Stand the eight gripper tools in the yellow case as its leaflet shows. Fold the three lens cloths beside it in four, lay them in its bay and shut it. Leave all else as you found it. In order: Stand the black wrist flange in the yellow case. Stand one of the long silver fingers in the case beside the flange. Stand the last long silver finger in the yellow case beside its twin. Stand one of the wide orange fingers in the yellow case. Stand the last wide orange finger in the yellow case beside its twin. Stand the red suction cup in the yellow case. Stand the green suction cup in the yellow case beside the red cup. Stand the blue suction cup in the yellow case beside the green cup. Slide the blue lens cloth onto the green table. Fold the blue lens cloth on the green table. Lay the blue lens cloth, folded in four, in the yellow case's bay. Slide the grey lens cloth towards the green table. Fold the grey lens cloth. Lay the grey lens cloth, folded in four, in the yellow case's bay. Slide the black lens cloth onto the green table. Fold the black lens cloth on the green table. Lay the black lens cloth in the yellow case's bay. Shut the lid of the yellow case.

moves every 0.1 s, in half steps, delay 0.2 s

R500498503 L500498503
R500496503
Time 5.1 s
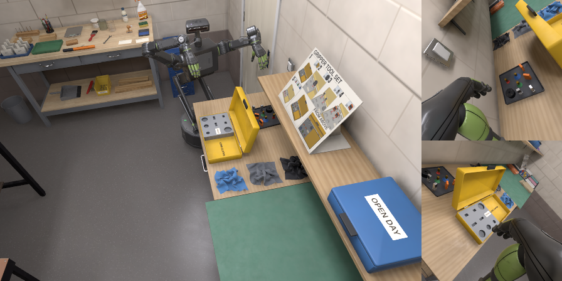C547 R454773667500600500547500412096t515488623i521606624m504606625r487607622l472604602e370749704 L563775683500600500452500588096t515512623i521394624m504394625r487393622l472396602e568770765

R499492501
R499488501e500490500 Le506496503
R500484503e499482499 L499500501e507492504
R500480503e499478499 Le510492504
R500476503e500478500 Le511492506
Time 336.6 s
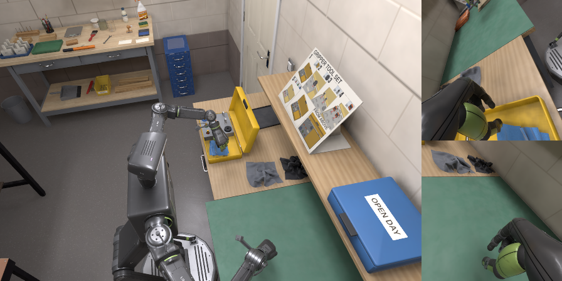C547 R539825370491599511576500565004t515533625i516562626m506544574r490541566l479539560e480760291 L495826530505599509450495586011t515472624i515435625m506456574r490459566l479461559e411759544

L501494496
hold
hold
hold
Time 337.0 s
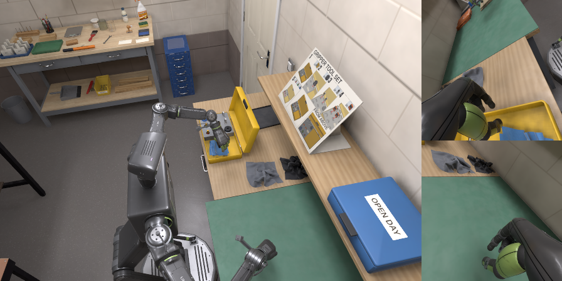C547 R539825370491599511576500565004t515533625i516562626m506544574r490541566l479539560e480760291 L496825529505599509449495586011t515472624i515435625m506456574r490459566l479461559e411759544

L499500501499494501500
L500502503499488501500
L500504503500484503500
L500504503500482503500
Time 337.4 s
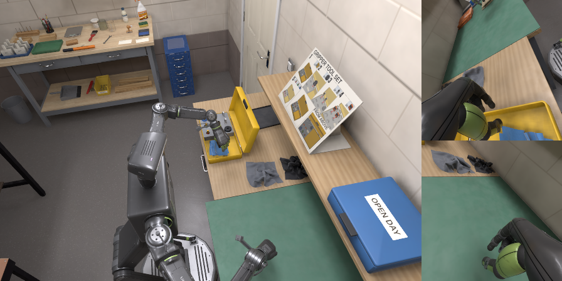C547 R539825370491599511576500565004t515533625i516562626m506544574r490541566l479539560e480760291 L496825530504600509445495584011t515472624i515435625m506456574r490459566l479461559e411759544

L501506504500476503500
L501508504501472504500
L501508504501470504500
L504508504499470504500
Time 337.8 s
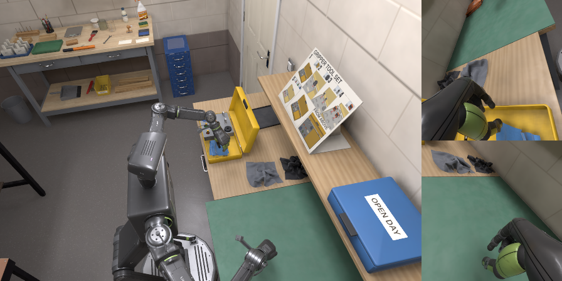C547 R539825370491599511576500565004t515533625i516562626m506544574r490541566l479539560e480760291 L496827531499600509432493573011t515472624i515435625m506456574r490459566l479461559e410759544

L504508504499470504500
L503508506501470504500
L503506506501472504500
L501506504500472503500
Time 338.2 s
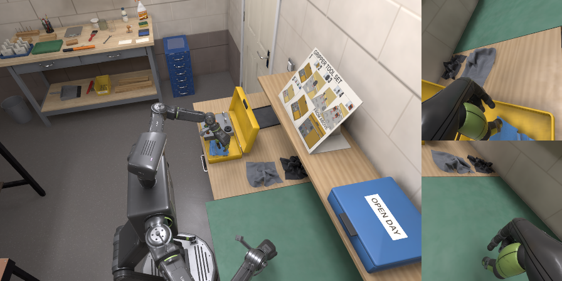C547 R539825370491599511576500565004t515533625i516562626m506544574r490541566l479539560e480760291 L497829532493599508417490555011t515472624i515435625m506456574r490459566l479461559e409759544

L501508504499472504500
L503508506500470506500
L504508507501470504500
L503508506501470504500
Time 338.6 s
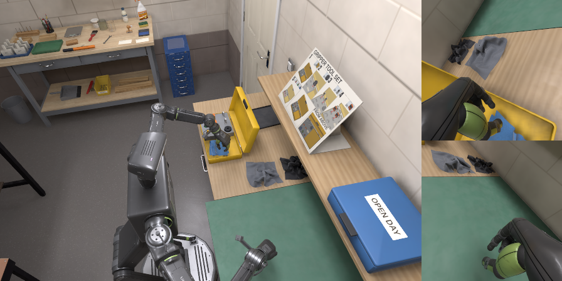C547 R539824370491599511576500565004t515533625i516562626m506544574r490541566l479539560e480760291 L498832534488599505408487536011t515472624i515435625m506456574r490459566l479461559e410759544

L501506504500470506500
L501506504499470504500e507496502
Re500502500 L503508506500470503500
L503508506501472504500e511498503
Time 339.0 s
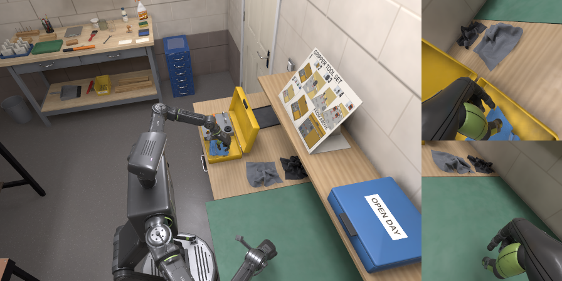C547 R539824370491599511576500565004t515533625i516562626m506544574r490541566l479539560e480759291 L499834535483599502402483514011t515472624i515435625m506456574r490459566l479461559e411759544

L500508506501474504500e511498503
L503504506500478503500e510496502
L500504503500484503500
L499500501500490503500
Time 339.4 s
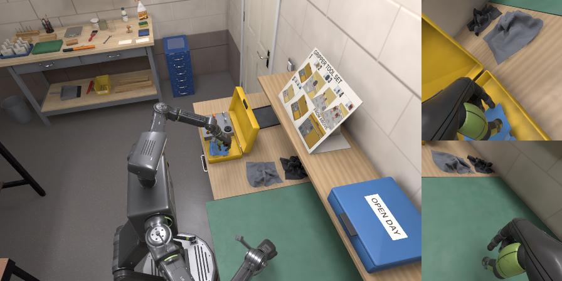C547 R539825370491599511576500565004t515533625i516562626m506544574r490541566l479539560e480760291 L499836536481598499402480495011t515472624i515435625m506456574r490459566l479461559e413759544

hold
L500498500500498500500
hold
hold
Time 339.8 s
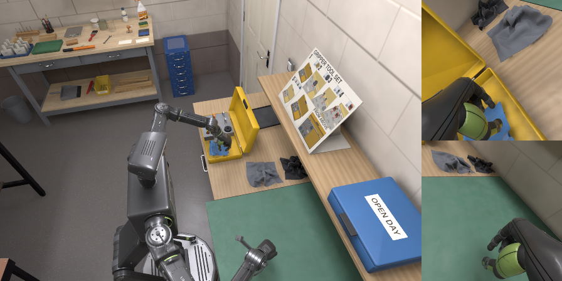C547 R539825370491599511576500565004t515533625i516562626m506544574r490541566l479539560e480760291 L499836537479598497403479490011t515472624i515435625m506456574r490459566l479461559e414759544

L496500499501500501500
L494504500500500506500
L493508501498500510500
L492510500500500511500
L490514501500500514500
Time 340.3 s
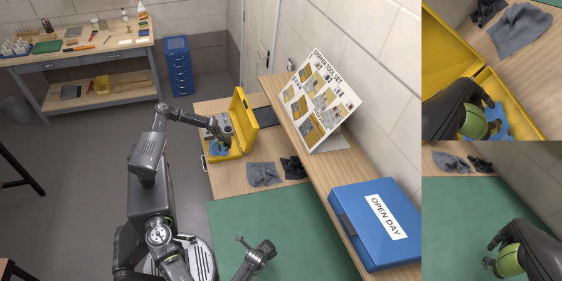C547 R539824370491599511576500565004t515533625i516562626m506544574r490541566l479539560e480760291 L498837537475597497404475490011t515472624i515435625m506456574r490459566l479461559e415759544

L489516503497500517500
L490518501497500517500
L490518501500500517500
L493518501
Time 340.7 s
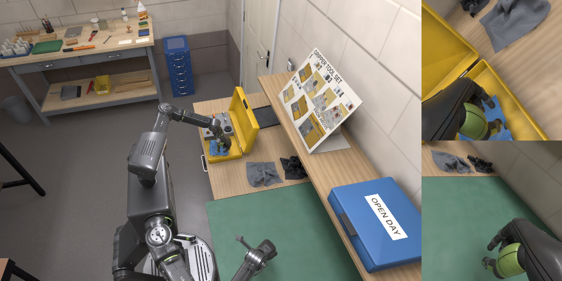C547 R539825370491599511576500565004t515533625i516562626m506544574r490541566l479539560e480760291 L496841537464593496407464490011t515472624i515435625m506456574r490459566l479461559e420760544

L497518500500500503500
L497518500
L497514500
L499510499
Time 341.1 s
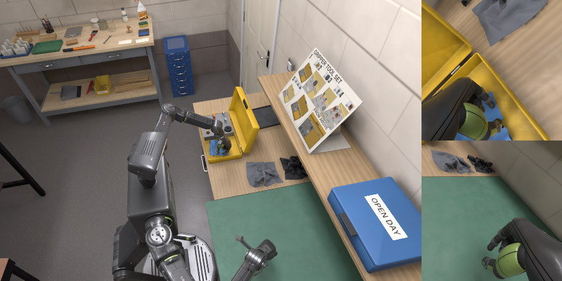C547 R539825370491599511576500565004t515533625i516562626m506544574r490541566l479539560e480760291 L495846538460591496409459491011t515472624i515435625m506456574r490459566l479461559e423761544

L499506499
Lt500499500
Lt500495499i500502500m500500499r500500499
Lt500491498i501506499m500500497r500500497l500500498
L496502499t500491498i501506499l501500497
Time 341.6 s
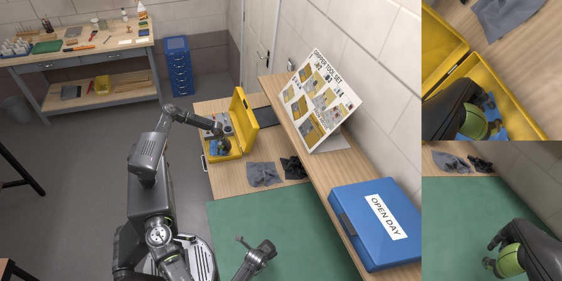C547 R539825370491599511576500565004t515533625i516562626m506544574r490541566l479539560e480760291 L496847538460592496409460490009t515471624i515437624m506456574r490459566l479461559e423761543

Lt500496499i500503499m500500497r500500497
L499498499t500500501i500499500m500500497r500500497l501500497
Lt500509502i499492502m500500502r500500502l500500503
L501498499m500501504r500500502
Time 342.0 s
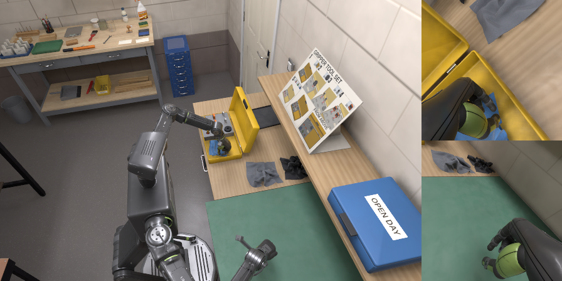C547 R539825370491599511576500565004t515533625i516562626m506544574r490541566l479539560e480760291 L495848537460591496409460490000t515463622i516443623m506456570r490460563l479461556e423761543

L503498500i499493502
L504500501i499492502m500500502r500500502
L507500502m500499501
L510500502i498491502
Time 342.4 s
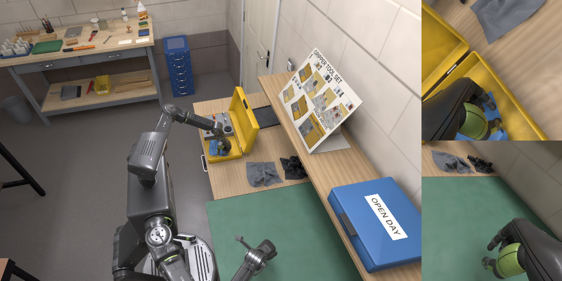C547 R539824370491599511576500565004t515533625i516562626m506544574r490541566l479539560e480760291 L496847538460592496409460490007t515471624i516440624m506457574r490460564l479461559e424761543

L510500502i498490502
L510502502i498490502e516494499
L511502503i498490502
L511502503i498488502
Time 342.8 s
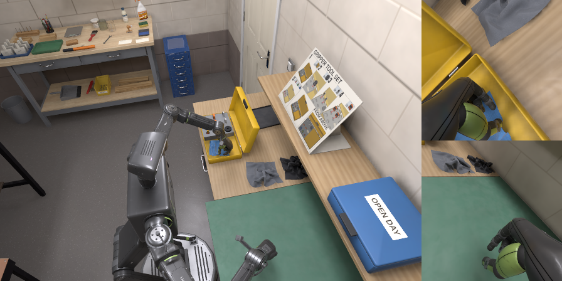C547 R539825370491599511576500565004t515533625i516562626m506544574r490541566l479539560e480760291 L498847538460592496409460490009t515471624i516438625m506456574r490460566l479461560e427761543

L507502502
L504502501i498488502
L501504501i498488502
hold
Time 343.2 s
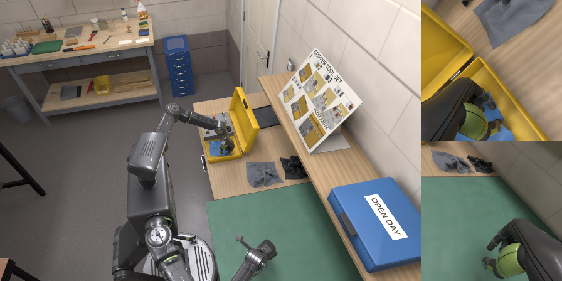C547 R539825370491599511576500565004t515533625i516562626m506544574r490541566l479539560e480760291 L501847538460592496409460490010t515471624i515437625m506456574r490460566l479461560e429761543

Li498488502
hold
Li498487501
L499502501
L497492500i498487502
L497480500i498488502
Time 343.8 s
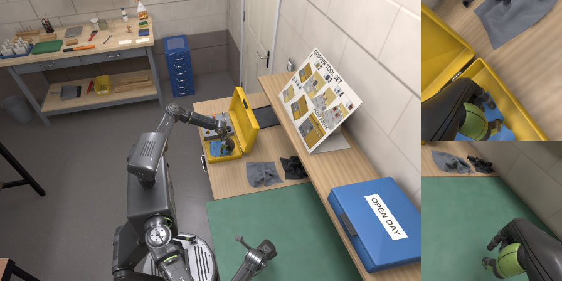C547 R539825370491599511576500565004t515533625i516562626m506544574r490541566l479539560e480760291 L501847539460592496409460490011t515471624i515435625m506456575r490460566l479461560e429761543

L499464499
L500448494t500499500i501505499
L503440477502502493500t500494499i502515498m500500499r500500499l500500499
L508442459500504486500t499500500i502509499m499500500r499500500l500499500
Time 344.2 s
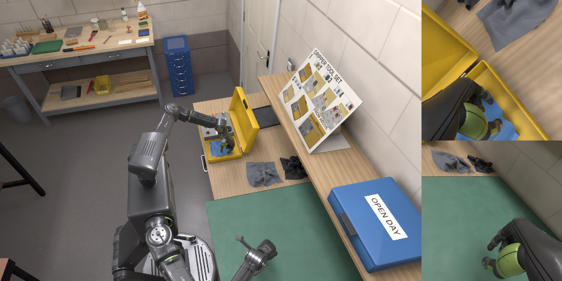C547 R539825370491599511576500565004t515533625i516562626m506544574r490541566l479539560e479760290 L501840538460592496409460490016t515471624i514425627m506456574r490460566l479461560e427759543

L513450445500506480500t500497499i501508498m500500499l500500499
L518460435500506477500t500500501i500503500m500500501r500500501l500500501
L519466431502506476500t500498499i500504499m500500499r501500500l500500499
L516468434500506477500t500499501i500502501m500500501l500500501
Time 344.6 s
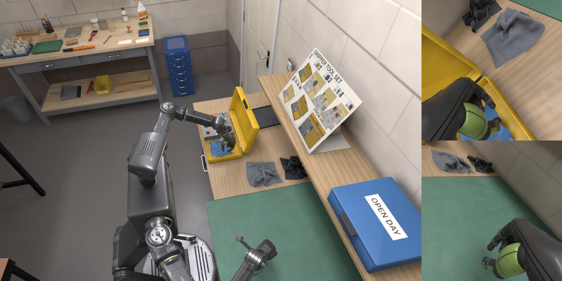C547 R539824370491599511576500565004t515533625i516562626m506544574r490541566l479539560e479760290 L505829527473596498404473494006t515468624i516438625m506456574r490460566l479461559e422758544

L513472442500506480500t500497499i500503499m500500499r500500499l500500499
L509476452500504483500t500501500i500499500m500500501r499500500l500500501
L508482465500502489500t500496499i500504499m500500499l500500499
L503488477500502492500t500502501i500498501m500500501l501500500
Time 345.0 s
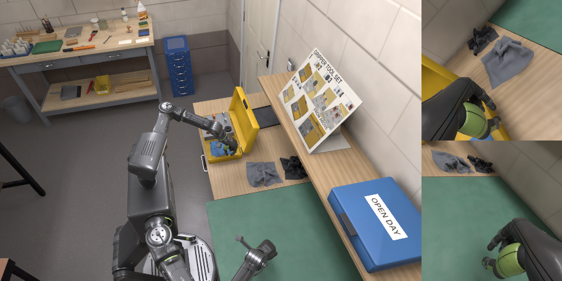C547 R539825370491599511576500565004t515533625i516562626m506544574r490541566l479539560e479760291 L509824515488599500401488498003t515466624i516440625m506456574r490460565l478461559e421758544

L500494489t500496499i500503499m500500499r500500499
Lt500501500i500499500m500500501r500500501
Lt500501501i500499501
hold
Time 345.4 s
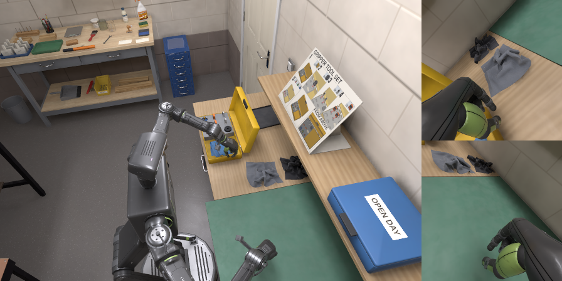C547 R539825370491599511576500565004t515533625i516562626m506544574r490541566l479539560e479760291 L509822512492600500400492498001t515465623i516441625m506456574r490460566l479461559e421758544

R499498501 L501498499t500502500i500498500
R498500513499498499500 L510500496500504500500
R500500528499494499500 L518502493500506500500t500501500e524494499
R501502541499492499500 L527502490500508500500e534494498
R502504551497490500500 L536502488500510500500e538496496
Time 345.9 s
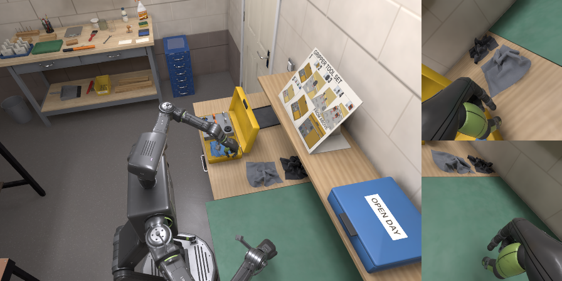C547 R539825372491599510575500566004t515533625i516562626m506544574r490541566l479539560e482760292 L511823511492600500400492500005t515468624i516439625m506456575r490460566l479461559e423757544

R499506565497488500500 L544504482500512500500e548500492
R501502575499486499500 L550504479500514500500e555500488
R502504579497486497500 L553504479501514499500e558498485
R502504579496486499500 L553504479501514499500
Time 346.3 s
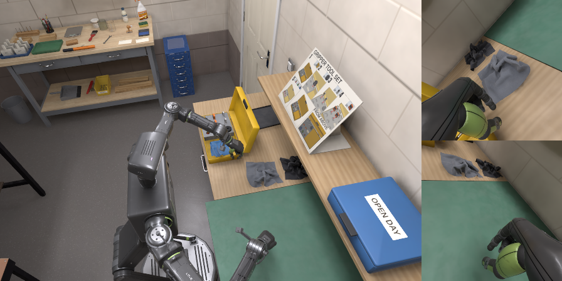C547 R540826384490599507569501572004t515533625i516562626m506544574r490541566l479539560e492761300 L520824508491600500401491508006t515468624i516439625m506456575r490460566l479461559e434757542

R500506578496486499500 L553504479500514500500
R502506576496486499500 L553504479499514499500
R502504576499486499500 L551504481500514497500
R501502575499486499500 L550504482501514499500
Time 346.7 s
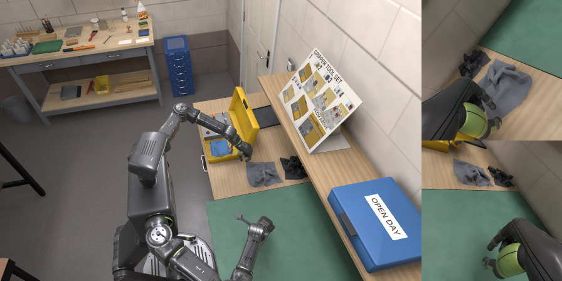C547 R540828402491600503561503579004t515533625i516562626m506544574r490541566l479539560e503762314 L532825504491600501402491519006t515468624i516439625m506456575r490460566l479461559e446757538

R502504574497486497500 L550506479500514500500
R503506575497486497500 L551508478500514500500
R505508576497486497500 L550510479501514499500
R508510576497486497500 L548510481500512497500
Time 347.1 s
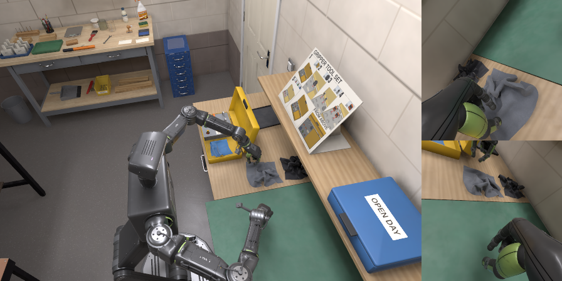C547 R541829418491600500552505585004t515533625i516562626m506544574r490541566l479539560e510764329 L544827500491600502405491530006t515468624i516439625m506456575r490460566l479461559e457759532

R509510578499488499500e519508582 L547512482499512499500e549512464
R509510578499488499500 L545514481500512500500
R510510574499488496500 L545512481501512499500
R509512572499488496500 L544514482501512499500
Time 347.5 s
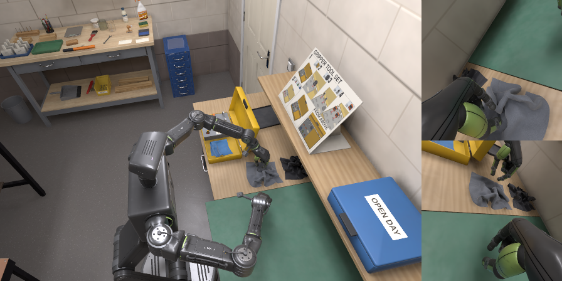C547 R543832436492600497543506590004t515533625i516562626m506544574r490541566l479539560e514766347 L555830496492600503408491539006t515468624i516439625m506456575r490460566l479461559e467762524

R509512572499488496500 L544514482501512499500
R510512574499488496500 L543514481501512499500
R512512575499488496500 L544516479501510499500
R510510574499490496500 L544514479500510500500
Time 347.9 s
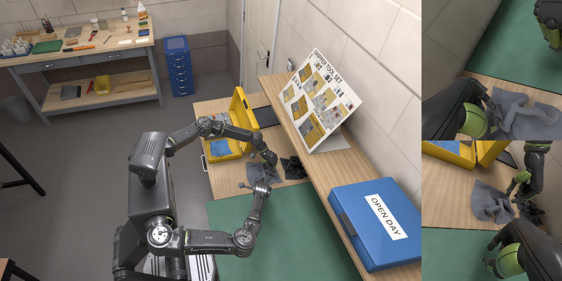C547 R546835452495600494534507594004t515533625i516562626m506544574r490541566l479539560e514771365 L565834493492600504412491547006t515468624i516439625m506456575r490460566l479461559e477768514

R509508564497490497500 L538512482500510500500
R506506550499492499500 L528510486501508499500
R504504535500494497500 L513504490501506499500
R501502521 L502500493e522502434
